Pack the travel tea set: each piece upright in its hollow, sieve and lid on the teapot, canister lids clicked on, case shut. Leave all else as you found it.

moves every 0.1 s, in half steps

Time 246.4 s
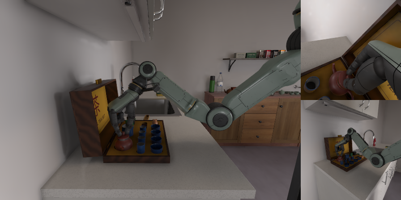C513 R470566394500600498412499453005t519538649i522569651m508554575r487552567e567554403

Ri498510499m500499505r500497507
R500500500t500497500i499507500m500499510r500497508
Rr500498508
Rt501502500m500500504r500499506
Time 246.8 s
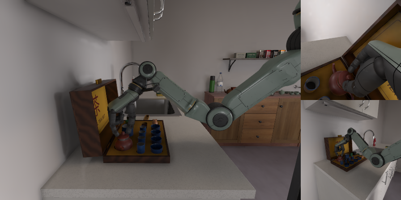C513 R470566394500600498412499453014t519532649i520578650m508552584r487549576e567554403

R500498500m499500503
R500490500
R500480500t500501500m500500503
R500470500m500500503
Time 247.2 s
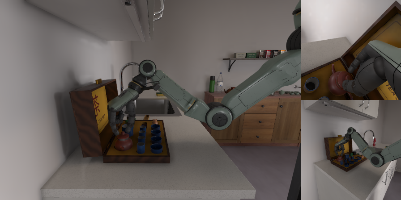C513 R470564394500600498412499453012t520534649i520578650m508552587r487548579e566553403

R503464506t500499500i500501500
R509466531500506500500t500495500i500505499
R513474563500512500500t500491500i499508499
R519490585500516500500t500490500i499509500
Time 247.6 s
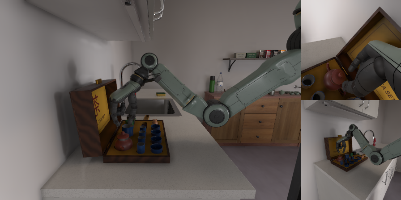C513 R472557401500600498410499457018t520530649i520582650m508552589r487548579e565551407

R522504596500518500500
R525512598502518498500
R525512598502518498500t500499500
R525512598502518500500i500501500
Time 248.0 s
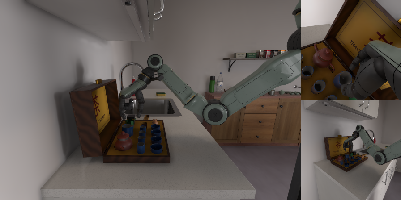C513 R477559422500600499405500470028t519523649i520588650m508552589r487548579e569553416

R525512598502518500500
R525510598500518500500
R525510598500518500500
R523510598502518500500
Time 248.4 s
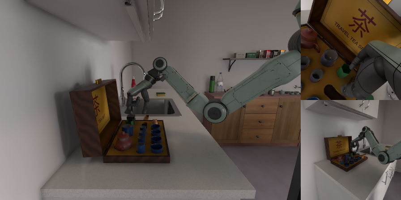C513 R482561444500600498401499483028t519523649i520589650m508552589r487548579e574554425

R523512598502518500500
R524510596502518500500
R525510598502518500500
R523510598502518500500
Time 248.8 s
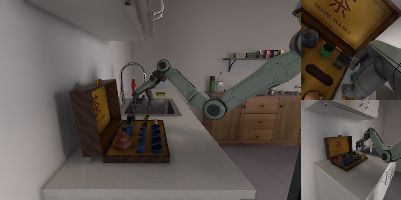C513 R488564466500600499400500497028t519523649i520589650m508552589r487548579e578553433

R522514594502518500500
R521530580502516500500
R515546561502512500500
R509546531
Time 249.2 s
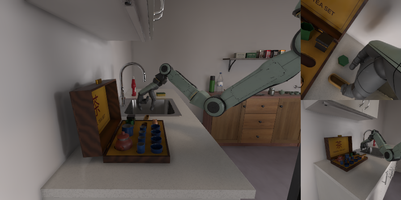C513 R492570485500600499400500509028t519523649i520589650m508552589r487548579e581553439

R503538508
R500520498
hold
hold
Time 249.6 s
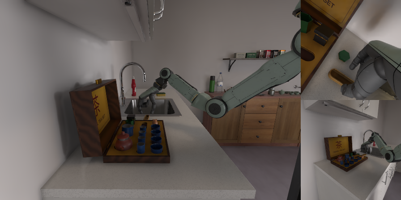C513 R492575486500600500400500509028t519523649i520589650m508552589r487548579e583554439

R500500500
R500502500
R498510500500502500500
R498520500
